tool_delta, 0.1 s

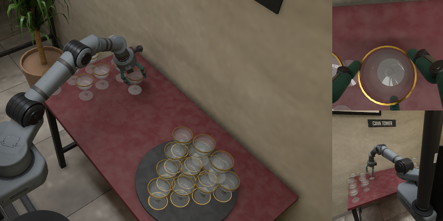R -58 1307 1388, 27 91 31, 95 -21 -21, 90. Base. Camera 1416, 6 75 66, 100 -8 0

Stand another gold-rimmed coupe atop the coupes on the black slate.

R506510474500500500487 B500500500
